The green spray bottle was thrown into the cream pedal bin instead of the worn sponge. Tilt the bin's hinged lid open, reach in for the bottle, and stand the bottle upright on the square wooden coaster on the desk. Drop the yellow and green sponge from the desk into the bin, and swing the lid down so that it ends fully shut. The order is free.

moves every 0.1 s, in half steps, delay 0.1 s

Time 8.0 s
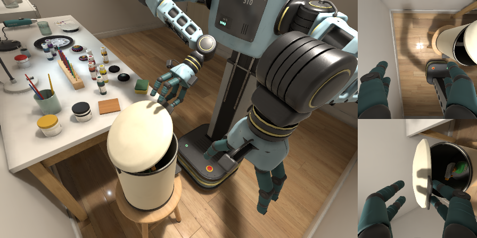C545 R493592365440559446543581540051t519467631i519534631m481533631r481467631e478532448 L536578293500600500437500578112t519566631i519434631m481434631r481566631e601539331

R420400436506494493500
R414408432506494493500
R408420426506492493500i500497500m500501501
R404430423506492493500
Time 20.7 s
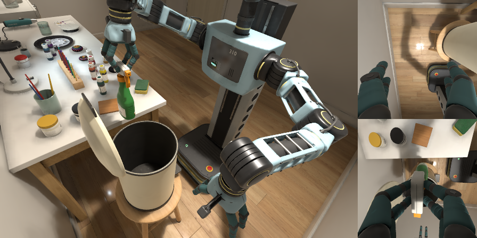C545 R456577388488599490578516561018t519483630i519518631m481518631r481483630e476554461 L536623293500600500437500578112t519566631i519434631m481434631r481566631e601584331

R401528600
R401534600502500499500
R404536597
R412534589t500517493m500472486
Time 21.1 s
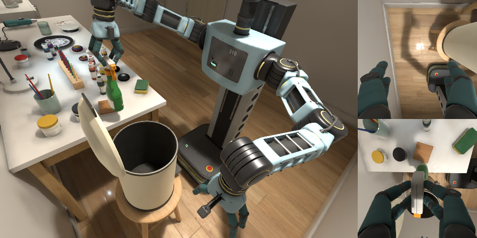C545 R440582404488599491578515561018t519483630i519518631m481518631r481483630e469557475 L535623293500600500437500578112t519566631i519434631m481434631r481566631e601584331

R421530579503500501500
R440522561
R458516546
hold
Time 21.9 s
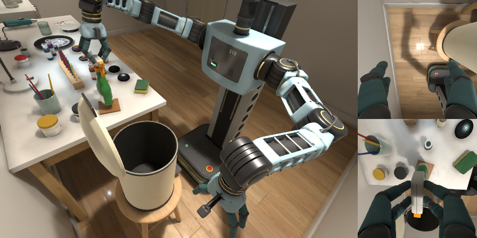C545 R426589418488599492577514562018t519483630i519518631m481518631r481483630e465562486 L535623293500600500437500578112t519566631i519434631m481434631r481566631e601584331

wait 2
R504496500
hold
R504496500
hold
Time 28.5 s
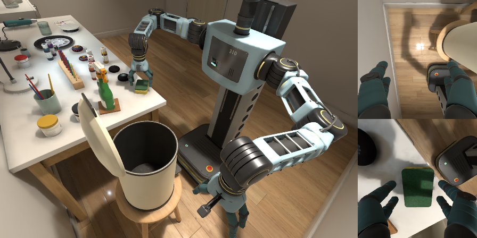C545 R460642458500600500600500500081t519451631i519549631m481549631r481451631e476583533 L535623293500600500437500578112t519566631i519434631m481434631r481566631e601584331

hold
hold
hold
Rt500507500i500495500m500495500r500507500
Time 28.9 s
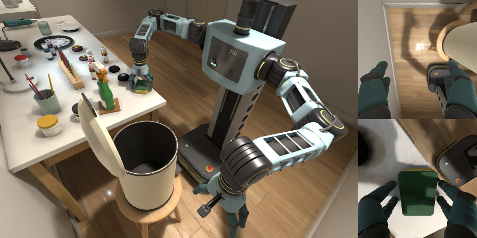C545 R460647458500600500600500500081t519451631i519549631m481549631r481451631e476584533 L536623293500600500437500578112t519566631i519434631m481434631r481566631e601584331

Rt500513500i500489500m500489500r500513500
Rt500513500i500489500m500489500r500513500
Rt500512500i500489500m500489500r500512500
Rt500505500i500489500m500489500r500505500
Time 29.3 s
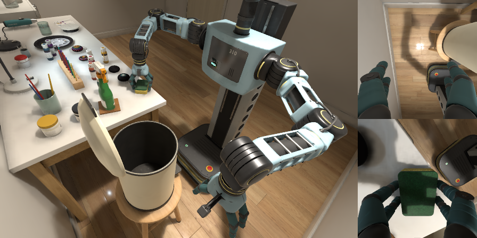C545 R460647458500600500600500500062t519462631i519541631m481541631r481461631e476584533 L536623293500600500437500578112t519566631i519434631m481434631r481566631e601584331

Rt500505500i500495500m500495500r500505500
Rt500504500i500495500m500495500r500505500
Ri500495499m500495499
Rr500505500
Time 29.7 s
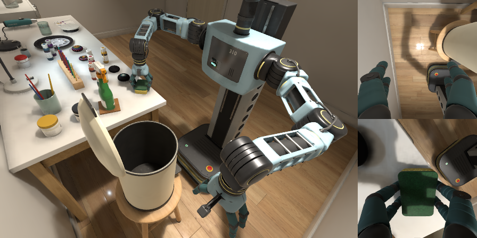C545 R460647458500600500600500500053t519467631i519536632m481536632r481465631e476584533 L536623293500600500437500578112t519566631i519434631m481434631r481566631e601584331

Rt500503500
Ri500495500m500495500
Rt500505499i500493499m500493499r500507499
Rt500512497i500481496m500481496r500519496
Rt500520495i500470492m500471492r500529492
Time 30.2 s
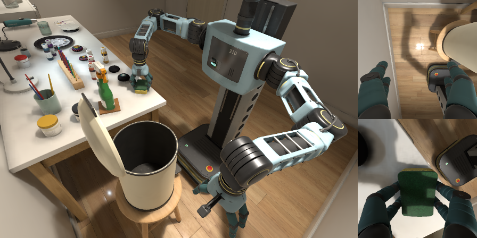C545 R460647458500600500600500500049t519468631i519534631m481534631r481467631e476584533 L536623293500600500437500578112t519566631i519434631m481434631r481566631e601584331

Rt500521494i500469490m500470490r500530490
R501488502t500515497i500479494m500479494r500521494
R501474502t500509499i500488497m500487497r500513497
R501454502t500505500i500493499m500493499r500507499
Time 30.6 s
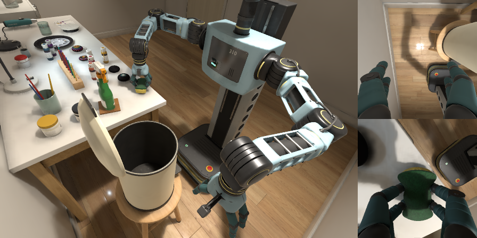C545 R460646458500600500600500500024t519479629i519520629m481521629r481480629e476584533 L535623293500600500437500578112t519566631i519434631m481434631r481566631e601584331

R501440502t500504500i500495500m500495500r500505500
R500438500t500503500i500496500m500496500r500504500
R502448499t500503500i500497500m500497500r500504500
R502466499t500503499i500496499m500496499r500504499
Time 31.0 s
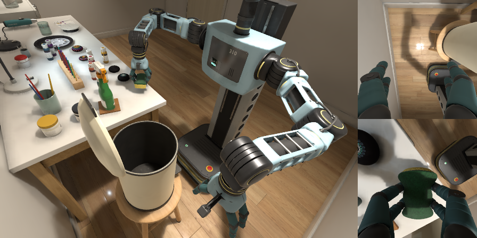C545 R460637458500600500600500500032t519476631i519525631m481525631r481475631e476583533 L536623293500600500437500578112t519566631i519434631m481434631r481566631e601584331

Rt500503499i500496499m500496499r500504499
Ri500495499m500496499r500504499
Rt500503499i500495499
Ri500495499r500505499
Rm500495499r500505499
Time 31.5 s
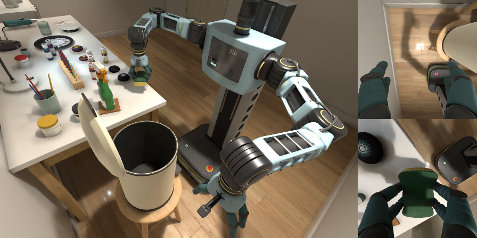C545 R460634458500600500600500500040t519473631i519530632m481529631r481472632e476582533 L535623293500600500437500578112t519566631i519434631m481434631r481566631e600584331

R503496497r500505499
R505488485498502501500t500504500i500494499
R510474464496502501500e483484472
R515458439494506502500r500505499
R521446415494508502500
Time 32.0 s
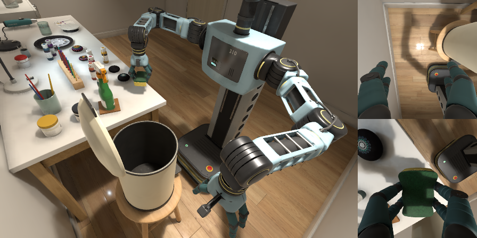C545 R461632455500600499600500499041t519473632i519530632m481530631r481471632e475581531 L535623293500600500437500578112t519566631i519434631m481434631r481566631e601584331

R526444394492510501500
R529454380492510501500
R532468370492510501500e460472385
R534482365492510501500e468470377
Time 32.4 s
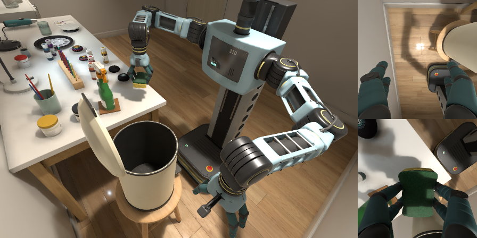C545 R464624438499600496600501493041t519473632i519530632m481530631r481470632e468577519 L535623293500600500437500578112t519566631i519434631m481434631r481566631e601584331

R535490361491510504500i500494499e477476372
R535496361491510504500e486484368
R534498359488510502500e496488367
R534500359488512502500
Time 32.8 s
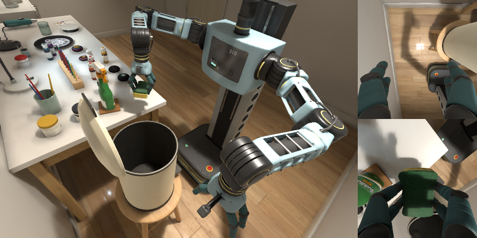C545 R469622416497600493599502488042t519473632i519531632m481530631r481470632e463573498 L536623293500600500437500578112t519566631i519434631m481434631r481566631e601584331

R534500359488512502500
R534500359490512502500
R534500359490510502500
R535500361490510502500
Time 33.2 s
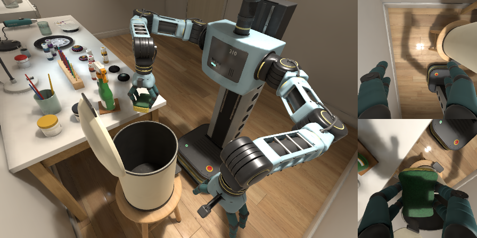C545 R474622392496599488598502481042t519473632i519531632m481530631r481470632e464571477 L536623293500600500437500578112t519566631i519434631m481434631r481566631e601584331

R533504363488510502500
R530516371488510502500
R527536385490508502500
R522560406492506501500
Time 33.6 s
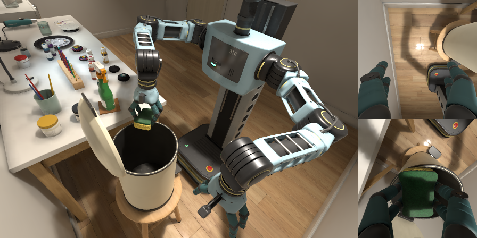C545 R479624370494599484597502476042t519473632i519531632m481530631r481470632e472572458 L536623293500600500437500578112t519566631i519434631m481434631r481566631e601584331

R516582430
R509586451
R506574470
R502552484t500503500i500495500m500496500r500504500
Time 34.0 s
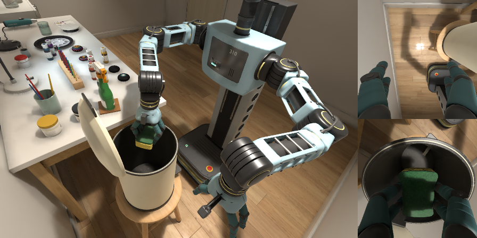C545 R481636358494598483597501474042t519473632i519531632m481530631r481470632e480578446 L536623293500600500437500578112t519566631i519434631m481434631r481566631e601584331

R502528493t500494500i500503500m500504500r500496500
R500512500t500485500i500512500m500512500r500487500
Rt500484499i500513499m500513499r500486499
Rt500487499i500512499m500512499r500487499
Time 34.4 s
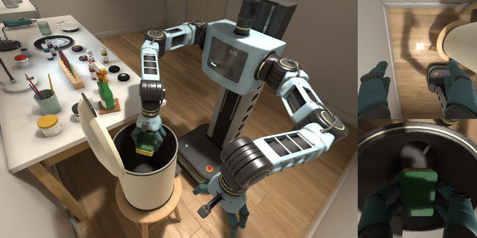C545 R482641357494598482597501474060t519462632i519538632m481538632r481462632e481581443 L536623293500600500437500578112t519566631i519434631m481434631r481566631e601584331

Rt500494499i500507499m500507499r500493499
Ri500503500m500503500r500497500
hold
Rt500501500i500499500
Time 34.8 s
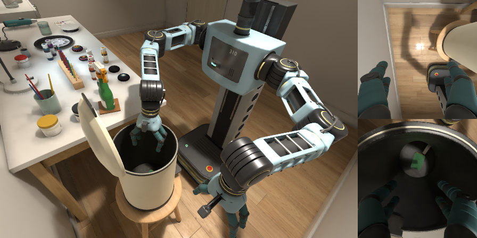C545 R482641357494598482597501474077t519453631i519547631m481547631r481453631e481581444 L536623293500600500437500578112t519566631i519434631m481434631r481566631e601584331

Ri500499500m500499500r500501500
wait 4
R500498504
hold
hold
hold
R501486504t500506500i500494500m500494500r500505500
R501470504499500503500t500512500i500488500m500488500r500512500
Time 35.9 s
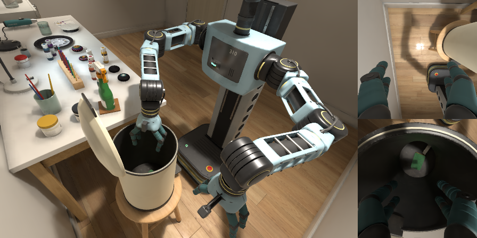C545 R481641357494598482597501474075t519454631i519546631m481546631r481454631e481581444 L536623293500600500437500578112t519566631i519434631m481434631r481566631e601584331

R501440502495494508500t500502500i500499500m500499500r500501500
R498416501493486515500t500505500i500491500m500490500r500509500
R494394496489474528500t500504500i500495500m500495500r500504500
R488384490487466539500i500495500m500495500
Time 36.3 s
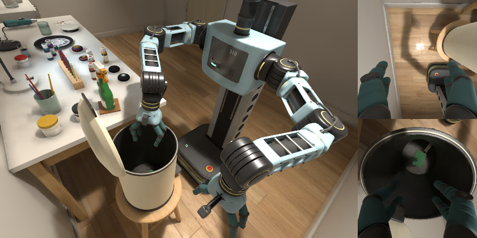C545 R481631357489597479597506478059t519462631i519538631m481537631r481462631e480577445 L536623293500600500437500578112t519566631i519434631m481434631r481566631e601584331

R480378480484458549500t500505499i500493499m500493499r500507499
R475380473485456555500t500512498i500482497m500482497r500519497
R471380468487454561500t500499500i500500499m500501500r500501500
R468382467489456562500t500496501i500505501m500505501
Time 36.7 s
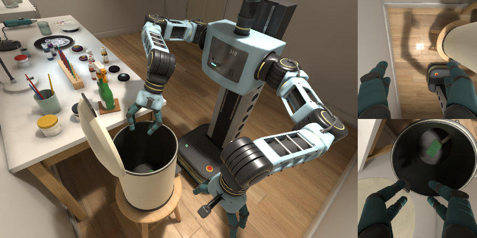C545 R477612353471590467595530498038t519472630i519526630m481526630r481474630e481567447 L536623293500600500437500578112t519566631i519434631m481434631r481566631e601584331

R466382466493458565500t500494501m500509501
R466382466495460566500
R466382466497464570500i500502500r500498500
R466384466499466569500
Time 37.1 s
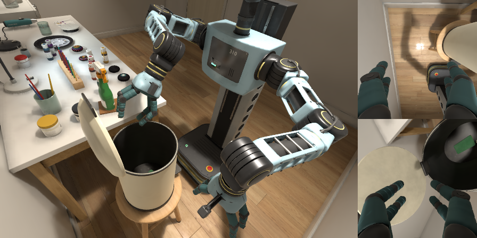C545 R471593347450575455577562518051t519466631i519534631m481533631r481467631e484559447 L536623293500600500437500578112t519566631i519434631m481434631r481566631e601584331

R462390463501472564500
R456400459502476557500
R450422453502482544500
R445446450501488532500
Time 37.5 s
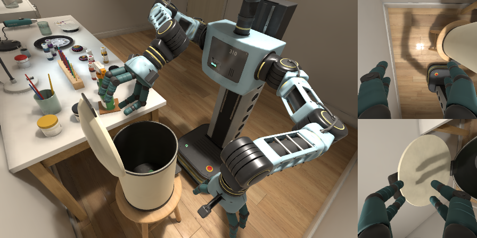C545 R465576340436556447548583529052t519466631i519534631m481534631r481466631e489553446 L536623293500600500437500578112t519566631i519434631m481434631r481566631e601584331

R447470456498494518500
R456488468
R471498481
hold
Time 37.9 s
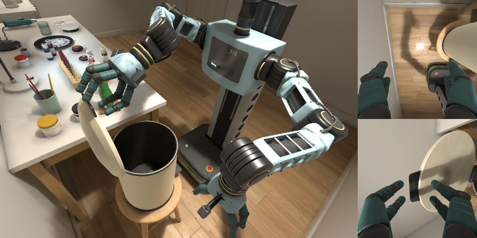C545 R456571333432549445538587531052t519466631i519534631m481534631r481466631e495555440 L536623293500600500437500578112t519566631i519434631m481434631r481566631e601584331

hold
hold
hold
R500508504
R500518504
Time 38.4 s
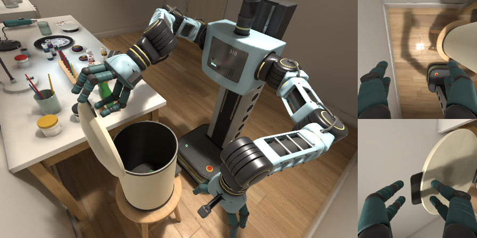C545 R455571332432548445538587530052t519466631i519534631m481534631r481466631e496557439 L536623293500600500437500578112t519566631i519434631m481434631r481566631e601584331

R507524512
R519526523
R544522543e469472537
R566516560502498499500
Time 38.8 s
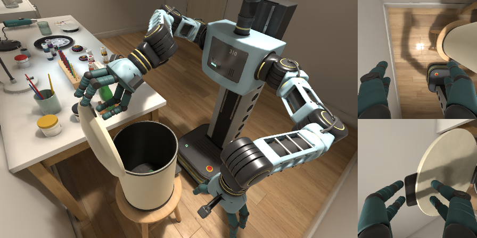C545 R456574333432548445538588530052t519466631i519534631m481534631r481466631e493557440 L536623293500600500437500578112t519566631i519434631m481434631r481566631e601584331

R584516575
R593518582502498499500
R597524585502498499500
R596532583
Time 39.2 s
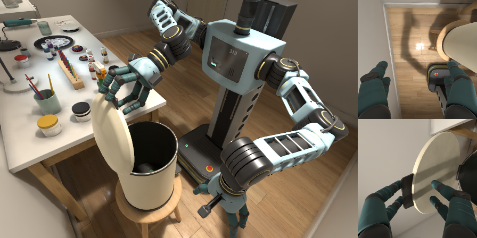C545 R468577343433548444537588531052t519466631i519534631m481534631r481465631e488550449 L536623293500600500437500578112t519566631i519434631m481434631r481566631e601584331

R593540582501498497500
R590550579501498497500e494484524
R587560576501498497500
R584570573502498499500
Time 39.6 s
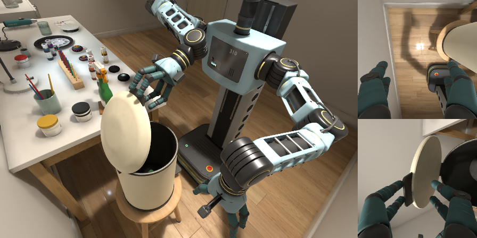C545 R483583355434548443537588531052t519466631i519534631m481534631r481466631e486546455 L536623293500600500437500578112t519566631i519434631m481434631r481566631e601584331

R576582565502498499500
R567592558
R557604549503498497500
R547612540e508530465
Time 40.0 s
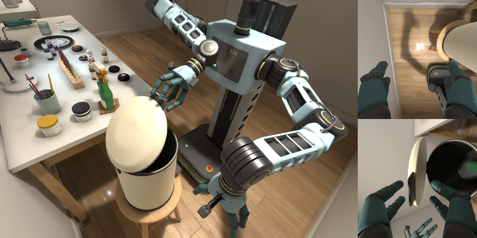C545 R496595365434548442536588532052t519466631i519534631m481534631r481466631e486546454 L536623293500600500437500578112t519566631i519434631m481434631r481566631e601584331

R536616531501498497500
R527614526502498499500
R520604518
R511590513502498499500
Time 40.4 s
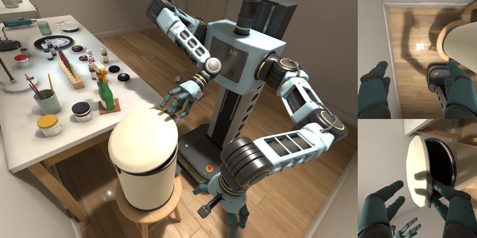C545 R502613370435549442537587533053t519466631i519535631m481534631r481466631e487552449 L536623293500600500437500578112t519566631i519434631m481434631r481566631e601584331

R507574508
R504558505i500499500
R501544504
R501532504
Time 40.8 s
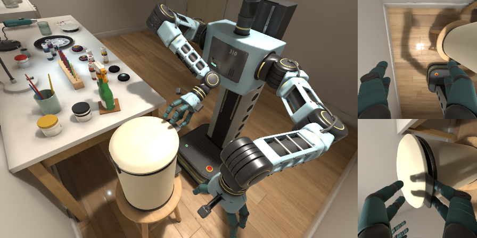C545 R504627371436550442537587534053t519466631i519535631m481534631r481466631e488558444 L536623293500600500437500578112t519566631i519434631m481434631r481566631e601584331

hold
R501508504
hold
hold
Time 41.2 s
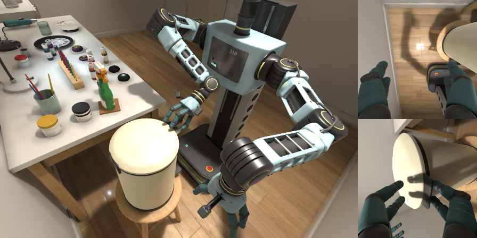C545 R504631372436550442537587534052t519466631i519534631m481534631r481466631e488561442 L536623293500600500437500578112t519566631i519434631m481434631r481566631e601584331

hold
R511498511t500491500i500509500m500509500r500491500
R523496521e506490498
R540482536504498494500t500493500
R549464545508500488500
